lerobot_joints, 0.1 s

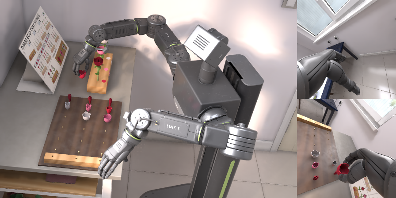R joints 68 93 -69 101 104 -54 -21, 463 -449 192, 0 0 -100, 90 44 1, 30, tips 13 17 105, 20 59 105, 5 60 105, -9 35 48, -18 34 44. L joints -17 131 32 118 93 -65 73, 483 272 352, 0 0 -100, -94 -34 0, 81, tips 13 10 103, 18 -89 104, 3 -90 105, -11 -90 102, -24 -88 86. Torso joints 687. Base. Camera 726 1116 1402, -28 -71 -65, -95 29 10
{"right_j1.pos": 68.2, "right_j2.pos": 92.6, "right_j3.pos": -68.8, "right_j4.pos": 101.2, "right_j5.pos": 103.6, "right_j6.pos": -53.8, "right_j7.pos": -21.4, "right_grip.pos": 37, "right_thumb_x.pos": 12.5, "right_thumb_y.pos": 17.2, "right_thumb_z.pos": 104.7, "right_index_x.pos": 19.6, "right_index_y.pos": 59.4, "right_index_z.pos": 105.2, "right_middle_x.pos": 5.2, "right_middle_y.pos": 59.7, "right_middle_z.pos": 105.5, "right_ring_x.pos": -8.6, "right_ring_y.pos": 35.2, "right_ring_z.pos": 48.5, "right_little_x.pos": -17.9, "right_little_y.pos": 34.1, "right_little_z.pos": 43.9, "left_j1.pos": -17.4, "left_j2.pos": 131.1, "left_j3.pos": 32.4, "left_j4.pos": 118.1, "left_j5.pos": 93.0, "left_j6.pos": -65.3, "left_j7.pos": 73.5, "left_grip.pos": 100, "left_thumb_x.pos": 12.7, "left_thumb_y.pos": 10.4, "left_thumb_z.pos": 103.3, "left_index_x.pos": 17.7, "left_index_y.pos": -89.0, "left_index_z.pos": 104.2, "left_middle_x.pos": 3.3, "left_middle_y.pos": -89.5, "left_middle_z.pos": 105.2, "left_ring_x.pos": -10.5, "left_ring_y.pos": -90.1, "left_ring_z.pos": 102.1, "left_little_x.pos": -23.7, "left_little_y.pos": -87.9, "left_little_z.pos": 85.7, "t1.pos": 687.3, "forward.pos": 0.0, "left.pos": 0.0, "turn_left.pos": 0.0}

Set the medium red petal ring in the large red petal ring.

{"right_j1.pos": 70.3, "right_j2.pos": 99.8, "right_j3.pos": -66.5, "right_j4.pos": 99.4, "right_j5.pos": 111.6, "right_j6.pos": -60.5, "right_j7.pos": -29.8, "right_grip.pos": 19, "right_thumb_x.pos": 13.6, "right_thumb_y.pos": 25.7, "right_thumb_z.pos": 102.9, "right_index_x.pos": 19.5, "right_index_y.pos": 56.0, "right_index_z.pos": 104.5, "right_middle_x.pos": 5.2, "right_middle_y.pos": 55.4, "right_middle_z.pos": 104.4, "right_ring_x.pos": -8.7, "right_ring_y.pos": 35.4, "right_ring_z.pos": 48.1, "right_little_x.pos": -17.7, "right_little_y.pos": 34.1, "right_little_z.pos": 43.9, "left_j1.pos": -17.4, "left_j2.pos": 131.1, "left_j3.pos": 32.4, "left_j4.pos": 118.1, "left_j5.pos": 92.9, "left_j6.pos": -65.3, "left_j7.pos": 73.5, "left_grip.pos": 100, "left_thumb_x.pos": 12.6, "left_thumb_y.pos": 10.4, "left_thumb_z.pos": 103.3, "left_index_x.pos": 17.7, "left_index_y.pos": -89.0, "left_index_z.pos": 104.2, "left_middle_x.pos": 3.3, "left_middle_y.pos": -89.5, "left_middle_z.pos": 105.2, "left_ring_x.pos": -10.5, "left_ring_y.pos": -90.1, "left_ring_z.pos": 102.1, "left_little_x.pos": -23.7, "left_little_y.pos": -87.9, "left_little_z.pos": 85.7, "t1.pos": 687.3, "forward.pos": 0.0, "left.pos": -0.1, "turn_left.pos": 0.0}
